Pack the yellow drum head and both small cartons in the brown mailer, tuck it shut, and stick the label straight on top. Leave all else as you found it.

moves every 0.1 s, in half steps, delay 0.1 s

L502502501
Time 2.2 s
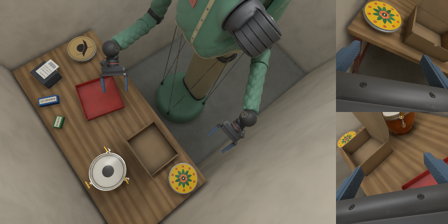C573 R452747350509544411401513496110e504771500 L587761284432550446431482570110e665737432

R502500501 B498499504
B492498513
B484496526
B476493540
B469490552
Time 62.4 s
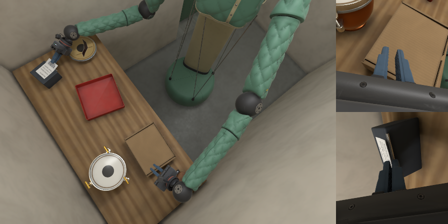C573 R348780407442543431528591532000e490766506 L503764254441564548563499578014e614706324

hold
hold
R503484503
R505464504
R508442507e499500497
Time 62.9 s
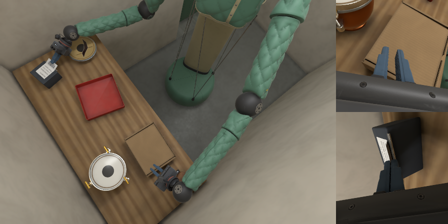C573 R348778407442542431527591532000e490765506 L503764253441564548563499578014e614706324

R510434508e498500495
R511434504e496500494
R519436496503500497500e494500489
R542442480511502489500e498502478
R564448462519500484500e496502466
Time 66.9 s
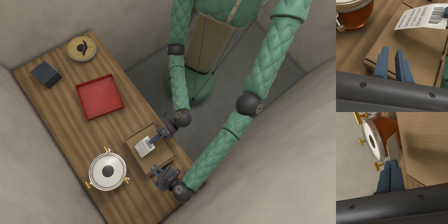C573 R502758282427548452540587527000e537765430 L504764253440564548563499578014e614706324

R503502497
hold
R500500504500500500500
hold
R499502502 L500500504
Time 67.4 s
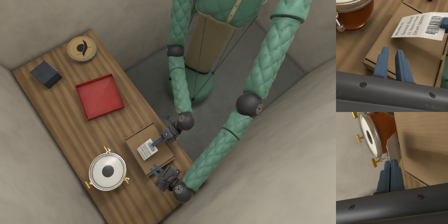C573 R503759281427548452540587527000e536764429 L504764253440564548563500578014e614706324

R501516503500502500500 L496500511
R505528504 L491502518
R512538509 L482508531
R515538512 L472512545
R517538513 L466520555
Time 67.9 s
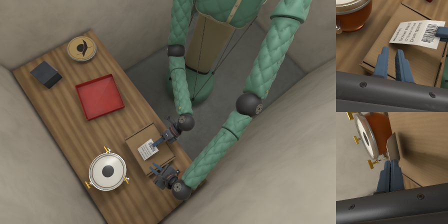C573 R505765282426549453540587527000e538765431 L501765258441564548563499578014e615710326

R515534512 L466526555
R515536512 L471536549
R511536511 L478538534499502502500
R508534507 L487540523
R505530504 L492538514
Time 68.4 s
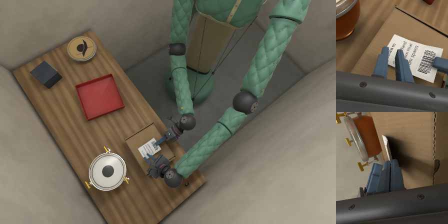C573 R508775284426548453540587527000e539767435 L494774269441564549563500577014e613717331

R501516503 L498530506
R501506503498500499515 L500526504
R499498502 L501514503
R501496503
R499494502
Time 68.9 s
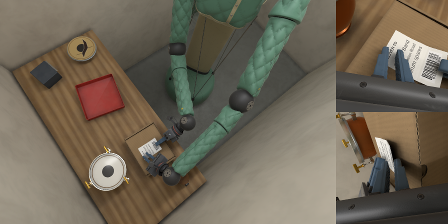C573 R509777284426548452541588526015e540767435 L493779269440564549563500577014e611717332

R499492502
R499492502
R503494503
R514496509e484498496
R525496518e488502504
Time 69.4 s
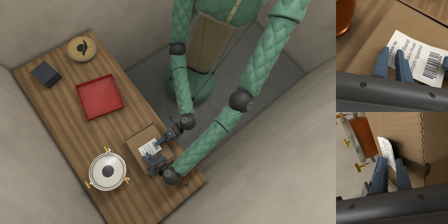C573 R509776285427548452541588526015e539767435 L493779269440563549563501577014e611717332

R532494527e501506513
R536492535 L502504507
R521484551501496498500 L503494510
R497476563503492497540 L510482514
R480470580504490495540 L525482535e558524499
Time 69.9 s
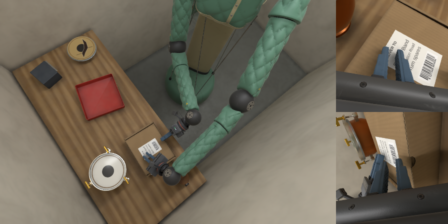C573 R516773294428549451541587527015e539771445 L493779270440564549563500577014e613719332

R475466589502488494540 L542494552
R473466593502488494526 L537514544
R474466591505488493500 L517524522500500500500
R472466590505488491500 L503520508
R474464591507490492500 L500506504
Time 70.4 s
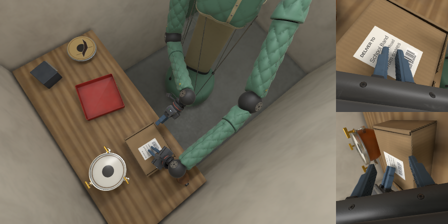C573 R510764317437555445543583535060e531775467 L500780278440564548563500577014e626726334

R478464590507498494500 L504494506
R483464588508504495500 L512482509
R491472567506506496500 L531482520
R494482545 L548496531
R495492524 L539516526
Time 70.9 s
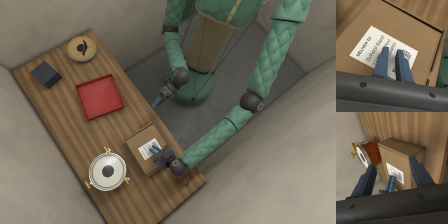C573 R505755337441562448547579540060e530776479 L504777281441565548563500578014e635729335

L518524513
L502520505
L501508503
hold
hold
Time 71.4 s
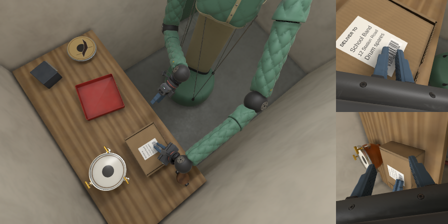C573 R505755339440561448547579540060e529776480 L508780283440564548563501577014e637731336

hold
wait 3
R499500504
hold
R499502504
R499502502
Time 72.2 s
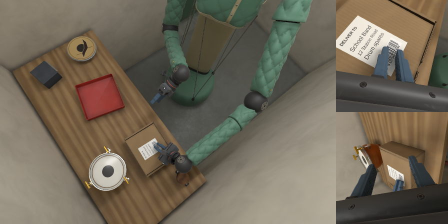C573 R505755339440561448547579540060e529776480 L508780283440564548563501577014e637731336

hold
L501504503
L504492501
L507474498501500498540
L523444491501500498540
L543426482500500500540e543476476
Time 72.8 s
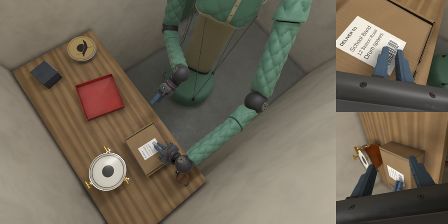C573 R504755339440561448547579540060e529776480 L509776283441564549563500577014e640730335

L562424472500500500540
L572432470500500500523
L575436467
L570444469
L554456476
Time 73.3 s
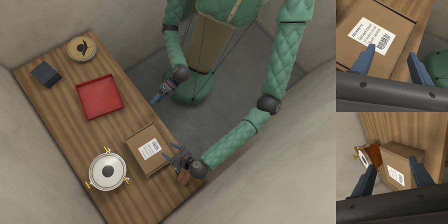C573 R505755339440561448547579540060e529776480 L526758275441564548563500578060e655724330

L536470484
L517486496
hold
L499500502
hold
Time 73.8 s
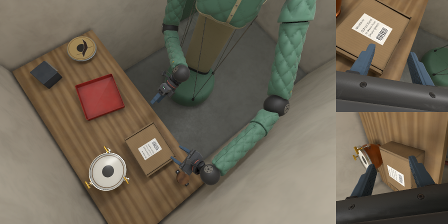C573 R505755339440561448547579540060e529776480 L532753272441564549563500578060e659723329

hold
hold
L499500504
L497502503
L497502503
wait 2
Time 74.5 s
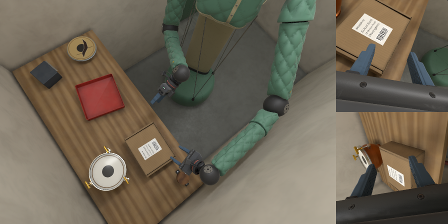C573 R505755339440561448547579540060e529776480 L532753272441564549563500578060e659723329

hold
hold
hold
hold
hold
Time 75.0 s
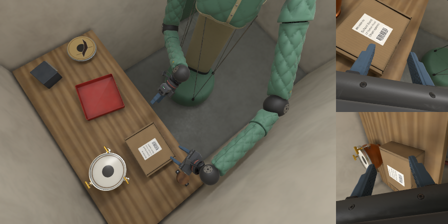C573 R505755339440561448547579540060e529776480 L532753272441564549563500578060e659723329

hold
hold
hold
hold
hold
